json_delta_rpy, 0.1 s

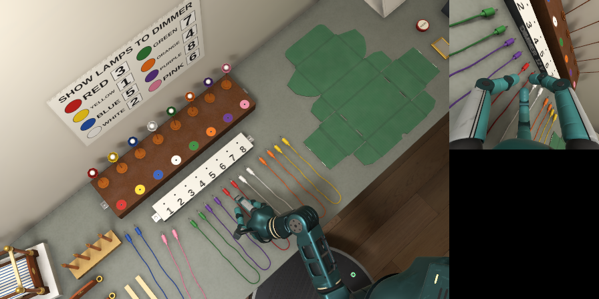R 417 -160 839, 71 -30 -64, -5 -92 38, 20, tips 0 -19 152, 16 9 152, -16 9 152. Base. Camera 352 89 2211, 13 -27 -96, -91 -41 0

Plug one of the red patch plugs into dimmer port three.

{"arm": {"position": {"x": 8.3, "y": -3.9, "z": -3.1}}}
